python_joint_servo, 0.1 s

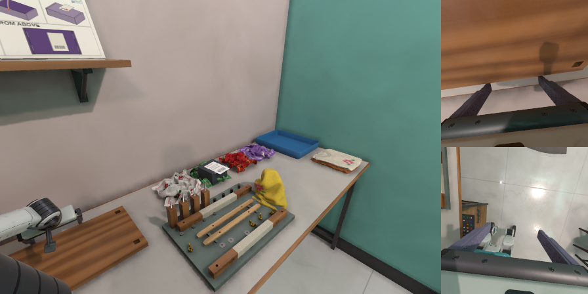R joints 135 32 -106 93 -52 98 -122, 415 -146 416, 0 0 -100, 0 -100 0, 128. L joints 112 129 -129 74 -141 42 -110, 51 878 33, -1 66 -75, -100 -2 0, 128. Torso joints 388. Base. Head 49 24. Camera 130 69 612, 60 69 -41, 75 -66 0
right.servo_j([2.352, 0.556, -1.842, 1.622, -0.913, 1.709, -2.122])
right.gripper.move(0.128)
left.servo_j([1.960, 2.248, -2.257, 1.299, -2.467, 0.731, -1.923])
left.gripper.move(0.128)
torso.move(0.388)
base.move(0.000, 0.000, 0.000)
head.move(0.849, 0.421)

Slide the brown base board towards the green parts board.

right.servo_j([2.351, 0.554, -1.842, 1.619, -0.913, 1.710, -2.122])
left.servo_j([1.949, 2.264, -2.262, 1.377, -2.486, 0.772, -1.874])
